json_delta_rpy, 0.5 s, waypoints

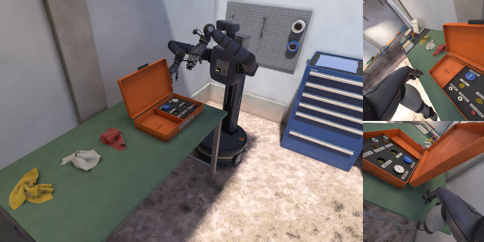R 427 -252 918, 0 0 -100, 100 6 0, 45, tips 15 17 125, 24 77 125, 7 77 125, -10 40 66, -21 39 60. L 597 129 1217, 0 0 -100, -100 0 0, 96, tips 15 12 123, 21 -106 124, 4 -106 125, -13 -107 122, -28 -104 102. Base. Camera 1667 1096 1803, -57 -58 -58, -71 70 1

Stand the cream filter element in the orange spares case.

{"right": {"position": {"x": 37.0, "y": -109.5, "z": -5.6}, "rotation": {"roll": -0.3, "pitch": -0.1, "yaw": 2.5}, "thumb": {"thumb_x": 0.1, "thumb_y": -0.2, "thumb_z": 0.0}, "index": {"index_x": -0.7, "index_y": 0.2, "index_z": -0.1}, "ring": {"ring_x": 0.0, "ring_y": 0.1, "ring_z": -0.4}, "little": {"little_x": 0.3, "little_y": -0.1, "little_z": -0.7}}, "left": {"position": {"x": 0.1, "y": 0.1, "z": -0.1}}, "base": {"forward": 0.2, "left": 0.0, "turn_left": 0.0}}
